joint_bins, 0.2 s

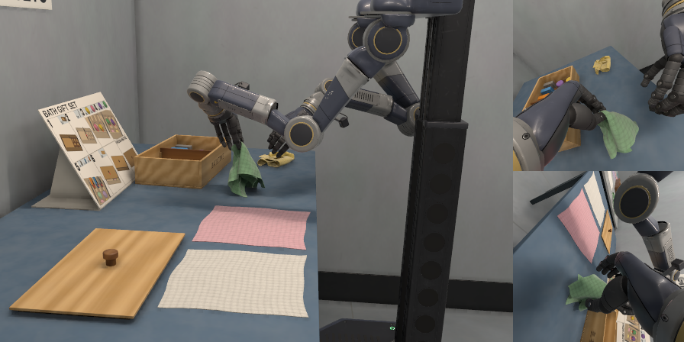R joints 26 -32 -51 127 4 -58 -82, 331 16 130, 58 -4 -81, 18 98 8, 63, tips 15 9 124, 21 86 125, 4 87 125, -13 85 122, -27 87 109. L joints -2 42 -11 65 55 -108 -57, 459 15 144, -34 -9 -94, -1 100 -9, 0, tips 15 -40 124, 22 -51 126, 4 -52 125, -12 -47 122, -28 -49 109. Torso joints 636. Base. Camera 262 1563 475, 9 -96 -26, -100 -10 2

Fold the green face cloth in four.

133 134 142 130 151 118 138 145 128 130 128 128 127 128 128 127 128 128 128 128 128 128 128 128 128 128 128 128 128 128 0 128 128 128 128 128 128 128 128 128 128 128 128 128 128 128 129 128 128 128
